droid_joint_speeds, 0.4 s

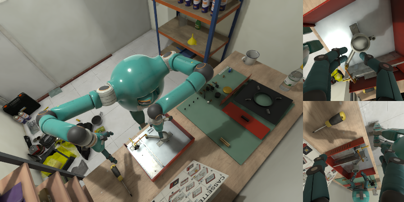R joints 135 113 -85 119 -55 94 50, 364 -333 202, 7 26 -96, -98 20 -1, 126, tips 0 -75 145, 12 74 147, -12 74 147. L joints 138 34 -87 98 -64 80 74, 394 -72 116, 0 0 -100, 96 -28 0, 29, tips 0 24 146, 12 -22 147, -12 -22 147. Torso joints 411. Base. Camera 727 -192 972, -52 18 -83, 51 85 -13

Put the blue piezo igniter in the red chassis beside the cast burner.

[0.00, 0.00, 0.00, 0.00, 0.00, 0.00, 0.00, 0.00, 0.000, 0.000, 0.000, 0.000, 0.000, 0.000, 0.000, 0.000, 0.000, -0.21, 0.73, 0.06, 0.53, -0.10, 0.09, -0.94, 0.77, 0.000, 0.000, 0.000, 0.000, 0.000, 0.000, 0.000, 0.000, 0.000, 0.000, 0.000, 0.000, 0.000]
